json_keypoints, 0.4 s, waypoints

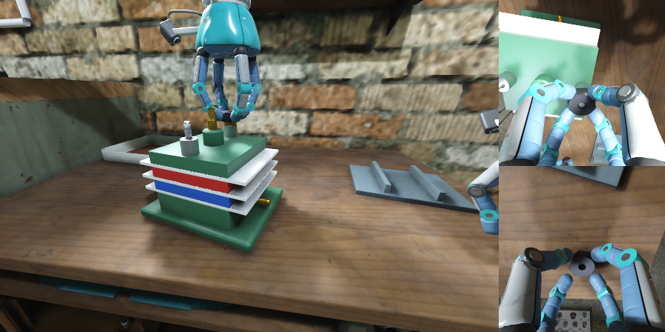R 377 -245 27, 0 1 -100, -66 -75 -1, 32, tips 0 -22 123, 23 0 123, 0 23 123, -25 0 123. L 459 97 137, 0 1 -100, 76 64 1, 23, tips 0 18 122, 18 0 122, 0 -18 122, -18 0 121. Base. Head 10 22. Camera 171 16 170, 91 16 -38, 18 -98 0
{"right": {"points": [376.4, -246.6, 146.8, 393.8, -226.0, 27.1, 359.5, -264.7, 26.6], "thumb": [0.0, -22.3, 122.7], "index": [22.9, 0.0, 123.2], "middle": [0.0, 22.8, 123.2], "ring": [-24.7, 0.0, 123.0]}, "left": {"points": [458.5, 96.1, 257.3, 475.2, 110.9, 137.5, 442.4, 83.3, 137.2], "thumb": [0.0, 18.1, 121.8], "index": [18.2, 0.0, 121.6], "middle": [0.0, -18.1, 121.8], "ring": [-18.1, 0.0, 121.4]}, "base": [0.0, 0.0, 0.000], "head": [0.176, 0.383]}

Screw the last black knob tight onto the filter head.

{"right": {"points": [376.9, -246.8, 142.0, 390.5, -230.6, 22.2, 364.1, -260.4, 21.8], "thumb": [0.0, -13.9, 120.2], "index": [11.5, 0.0, 118.6], "middle": [0.0, 11.8, 118.7], "ring": [-12.1, 0.0, 118.6]}, "left": {"points": [458.8, 96.4, 257.2, 472.3, 93.1, 137.1, 445.0, 100.8, 137.2], "thumb": [0.0, 1.2, 111.7], "index": [-6.3, 0.0, 107.1], "middle": [0.0, 7.3, 106.3], "ring": [5.7, 0.0, 106.9]}, "base": [0.4, 0.0, 0.000]}
